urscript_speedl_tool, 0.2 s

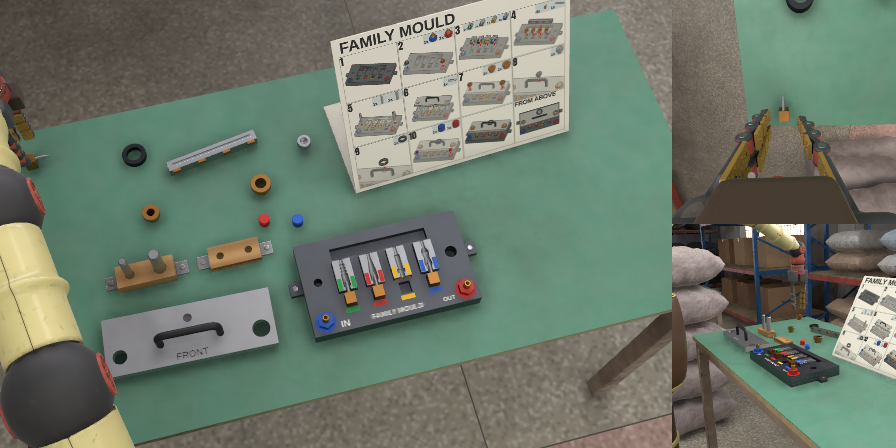R -547 1359 754, 0 100 0, 27 0 -96, 40. Base. Camera 1433, 1 91 41, 100 -1 0

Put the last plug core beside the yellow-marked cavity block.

speedl(in_tool([0.001, -0.001, 0.009, 0.00, 0.00, 0.00]), a=5)
rq_move(177)
set_base([0.000, 0.000, 0.00])
